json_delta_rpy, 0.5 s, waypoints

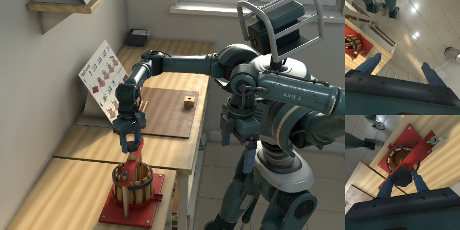R 484 -135 240, -3 1 -100, 90 44 -2, 51. L 333 318 480, 0 0 -100, 0 100 0, 110. Base. Camera 819 1122 1158, -31 -80 -52, -93 36 1

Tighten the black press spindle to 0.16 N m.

{"right": {"position": {"x": 0.2, "y": 0.1, "z": -0.5}, "rotation": {"roll": -2.7, "pitch": -0.7, "yaw": -68.7}, "grip": 0.37}, "left": {"position": {"x": 0.7, "y": 0.4, "z": -0.5}, "rotation": {"roll": 0.0, "pitch": 0.1, "yaw": 0.0}}, "base": {"forward": -0.3, "left": -0.4, "turn_left": 0.0}}
